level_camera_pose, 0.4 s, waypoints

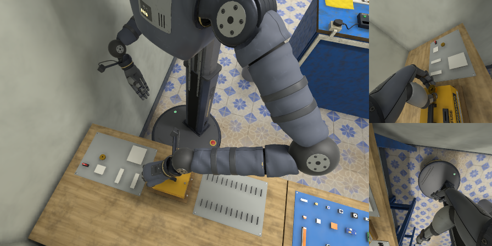R -200 776 526, 61 37 -70, -21 93 31, 96, tips 15 -12 123, 21 106 124, 4 106 125, -13 107 122, -28 104 102. L -110 743 150, 0 100 0, 99 0 12, 16, tips 15 -31 124, 24 -62 125, 6 -61 125, -10 -41 57, -22 -41 51. Base. Camera 847, -1 90 44, 100 1 0
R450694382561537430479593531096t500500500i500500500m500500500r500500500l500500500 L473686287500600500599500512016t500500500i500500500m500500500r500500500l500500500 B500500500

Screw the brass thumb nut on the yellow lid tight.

L473686287500600500598500521002t500501500i500501500m500501500
